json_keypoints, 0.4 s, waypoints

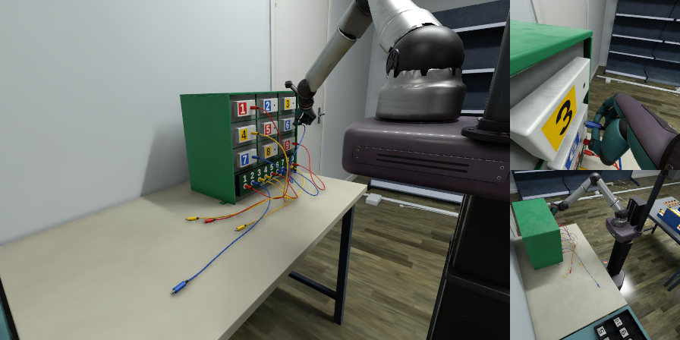R 579 -443 258, 52 -6 -85, -5 -100 4, 1, tips 15 35 106, 19 56 108, 7 45 62, -10 43 56, -22 42 51. Base. Camera -9 576 418, 61 -73 -31, -77 -63 -3
{"arm": {"points": [516.7, -436.4, 360.9, 579.4, -432.8, 258.1, 578.3, -453.7, 258.8], "thumb": [14.6, 34.9, 105.8], "index": [18.5, 56.4, 108.2], "middle": [6.6, 45.4, 62.3], "ring": [-10.1, 43.0, 55.6], "little": [-21.8, 42.0, 50.9]}, "base": [0.0, 0.0, 0.000]}

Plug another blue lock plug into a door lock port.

{"arm": {"points": [529.9, -433.7, 362.2, 592.6, -430.5, 259.4, 591.6, -450.4, 260.1], "thumb": [20.5, 56.9, 92.8], "index": [23.5, 34.4, 91.3], "middle": [6.6, 44.7, 63.0], "ring": [-10.2, 43.3, 55.4], "little": [-21.4, 42.0, 50.9]}, "base": [-0.2, 0.0, -0.001]}
